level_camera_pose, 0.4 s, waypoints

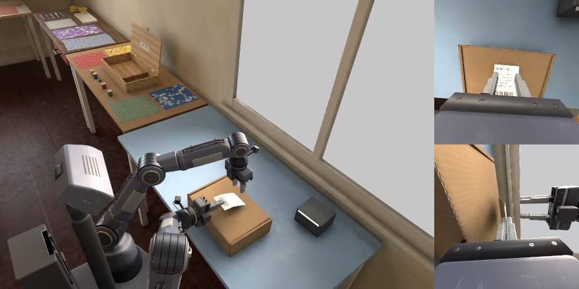R 45 940 795, 80 14 58, 12 -99 8, 0. L 115 898 846, 9 99 6, 59 0 -81, 36. Base. Camera 1070, 2 63 78, 100 -3 0
R511735449580514558512401508000 L529724462509599506559500419036 B500500500

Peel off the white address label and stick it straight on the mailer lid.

R512736449579521557517402512003 L529727461507600505559500419036 B501500500
